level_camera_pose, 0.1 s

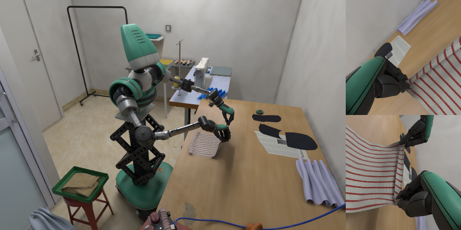R 301 791 1038, 44 88 -16, 59 -15 79, 0, tips 16 43 123, 22 51 126, 5 44 124, -13 47 121, -28 49 110. L 372 796 1239, 11 99 -6, -89 13 44, 0, tips 17 -46 125, 21 -55 127, 4 -44 124, -13 -47 122, -27 -49 109. Base. Camera 1731, -1 51 86, 100 1 0
R575698510544588484559485579000t500500500i500500500m500500500r500500500l500500500 L593699560511599494411513544000t500500500i500500500m500500500r500500500l500500500 B500500500

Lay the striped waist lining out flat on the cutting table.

R579702508546587482560485579000t503527486i497479490m500493497r500501500l500501500 L597703559512599494411513543000t503469484i498524489m501506496
